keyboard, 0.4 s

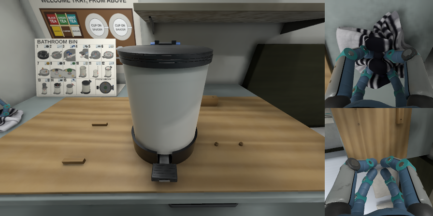R 267 -115 258, -1 98 20, 77 -12 63, 13, tips 0 -13 123, 13 0 123, 0 13 123, -13 0 123. L -593 248 329, 0 100 0, -63 0 -78, 18, tips 0 17 121, 18 0 121, 0 -14 120, -19 0 121. Base. Head 0 32. Camera 273, 0 52 85, 100 0 0

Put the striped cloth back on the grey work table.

L> z33 thumb 0 3 0 index 2 0 0 middle 0 -2 -1 ring -2 0 0
